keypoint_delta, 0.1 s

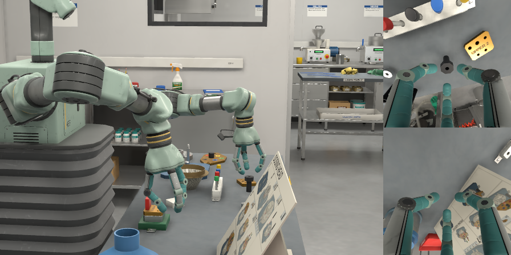R -42 451 1369, 21 98 -4, 97 -21 -10, 35, tips 0 -26 147, 22 13 147, -22 13 146. L 199 516 1973, 11 99 1, -14 0 99, 44, tips 0 30 146, 26 -15 147, -26 -15 147. Base. Camera 600, 0 19 98, 100 0 0

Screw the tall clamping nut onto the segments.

R500500500504499500495501500t500501500i500500500m500500500 L515512501473502502474502493t500500500i500500500m500500500 B500500500
